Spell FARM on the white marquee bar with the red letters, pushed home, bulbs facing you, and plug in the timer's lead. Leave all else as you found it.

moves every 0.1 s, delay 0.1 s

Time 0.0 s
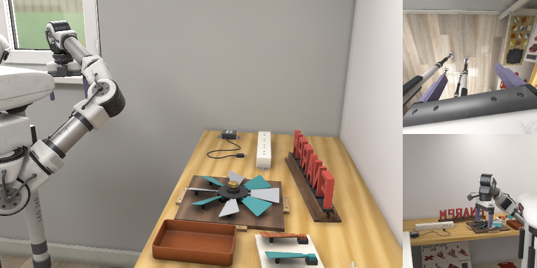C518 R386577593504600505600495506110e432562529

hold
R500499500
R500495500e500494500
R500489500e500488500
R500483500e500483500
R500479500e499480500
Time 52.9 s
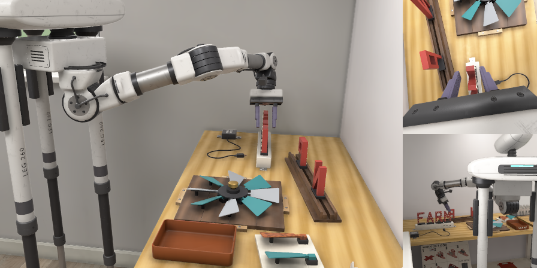C518 R557596575499589455400500502044e502535531

R480494514490467498500
R478507516491467496500
R478516517492468495500
R479522516492468495500e502504493
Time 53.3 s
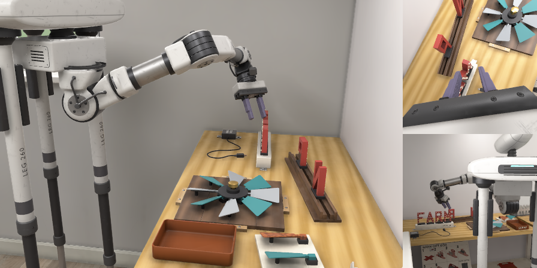C518 R550592580527581448411500455040e499526530

R481524516493468494500e506512491
R485527515494468493500e508518489
R488529514495468492500e507518488
R492533512496468492500e507523484
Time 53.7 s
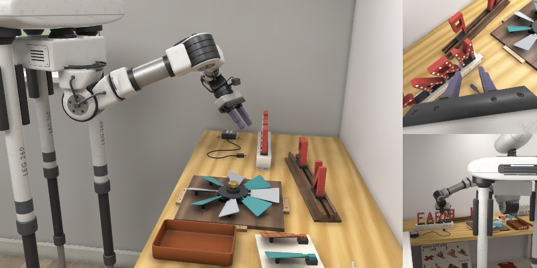C518 R542603587557572460443500418040e501530527

R496533510497469491500e506522482
R499531508498472491500e503513485
R500526506499476493500e501508486
R500517504500483495500e500505488
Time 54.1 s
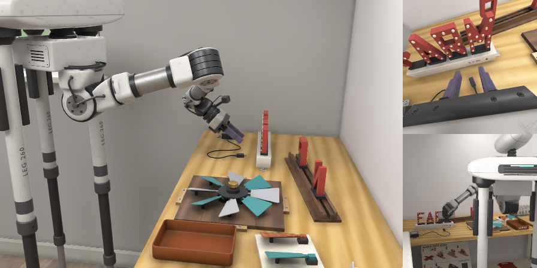C518 R539617592578561488485499401040e503538520

R500510502500490497500
hold
R500501500
hold
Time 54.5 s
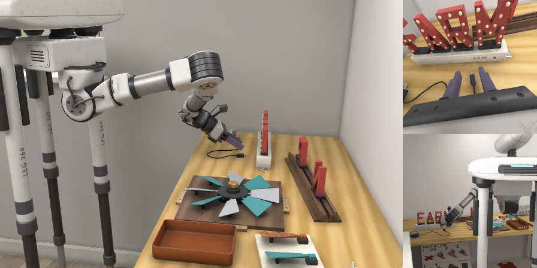C518 R539622593582557502503499400040e503540517

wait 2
R500505500
R500511500
R501516500
R501517500501501500500
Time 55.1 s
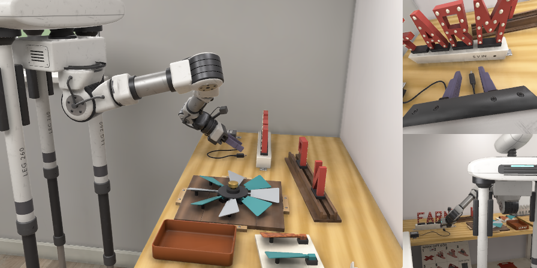C518 R539624593582557502503499400040e503542517

R500514500
R500510500
hold
hold
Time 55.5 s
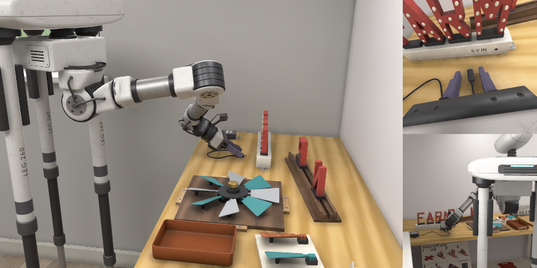C518 R539630593582557502502500400040e505547518

hold
R500500499500500500460
hold
R500500500
hold
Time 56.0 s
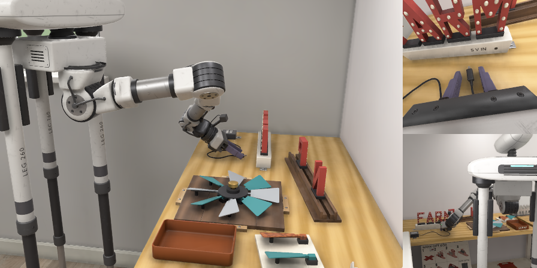C518 R539631593582557502502500400040e505547518

hold
hold
hold
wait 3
R501496497500501500500e499495500
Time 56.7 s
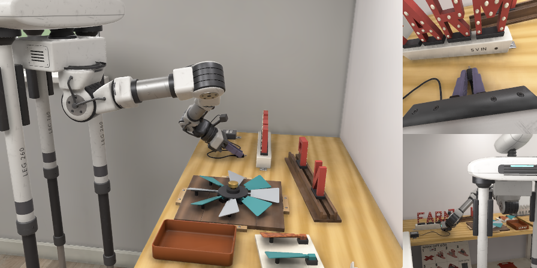C518 R539631593582557502502500400013e505547518

R502491493500503500500e498491498
R505490482500507500500e497491491
R507493471500510500500e496493487
R507497469500510500500e497497484
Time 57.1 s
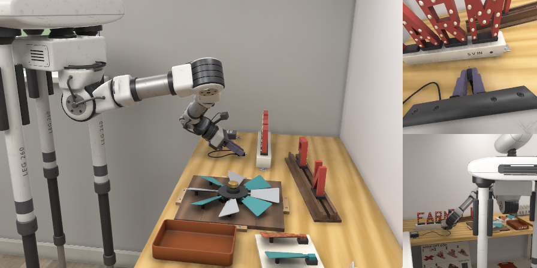C518 R540628589582557497496500400013e504544517

R505500473499509500500e498500487
R504502482499506500500e499501492
R502502490500503500500e499500496
R501501495500502500500
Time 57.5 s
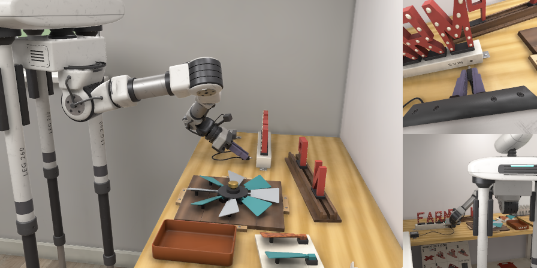C518 R543627578581557487484499401013e503543511

hold
hold
hold
hold
R503500500
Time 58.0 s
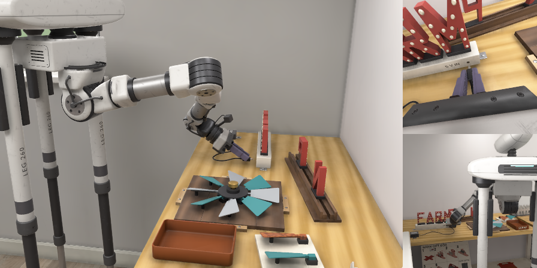C518 R543628576581557485482499402013e503543511

R507500499
R508500499
R508500499
R508499499
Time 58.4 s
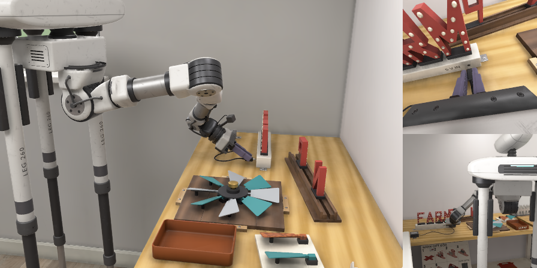C518 R546628576581557485482499402013e503543510

R508499498
R510499498
R513500498
R515501498
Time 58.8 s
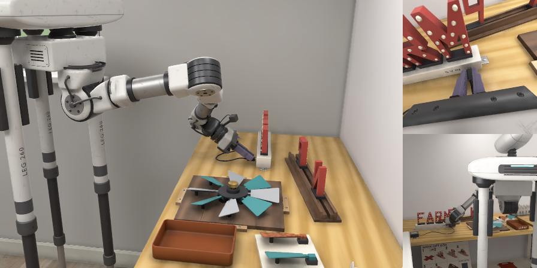C518 R547627576580558485482499402013e502543510

R518501497
R515500497
hold
hold
R510500498
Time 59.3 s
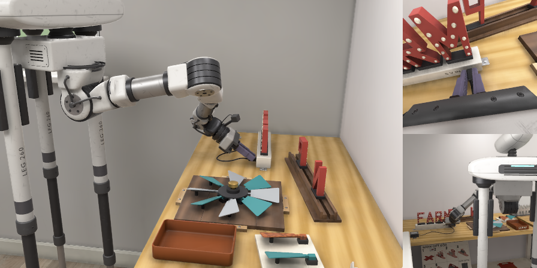C518 R548627576579559485483499402013e502543509

R505500499
R502500500
R499500500e500497503
R499500500e500498502
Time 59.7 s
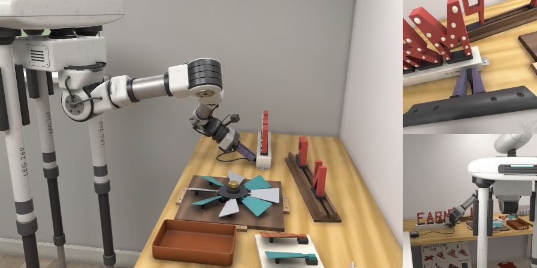C518 R548627576580558485482499402013e502544509

hold
hold
R500500500500500500527
R501500500
hold
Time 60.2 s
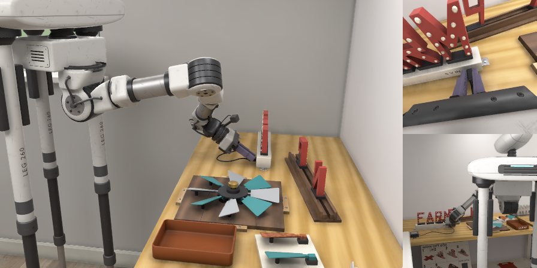C518 R548627576581558486483500401013e502543509

R500499500
R497494500
R493486501
R485473502
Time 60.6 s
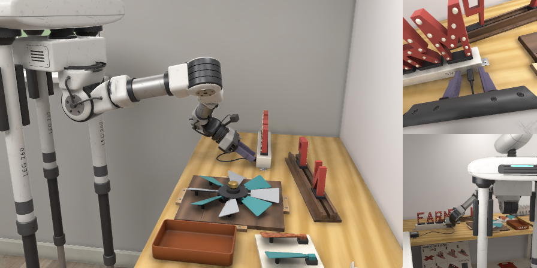C518 R548626576580558486483500402040e502543509

R479463503500500500530
R478463504e494487492
R481469503e497501489
R487479501e499505492
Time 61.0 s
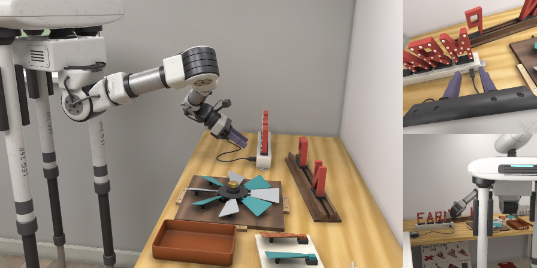C518 R540612577580558486483500401047e499536507

R493488501e499500497
R497495501
hold
hold
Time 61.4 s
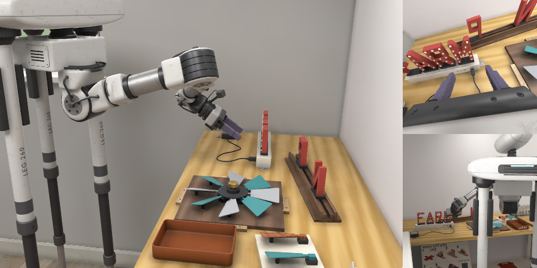C518 R536606578580558486483500401070e499536504

hold
R500500500
hold
hold
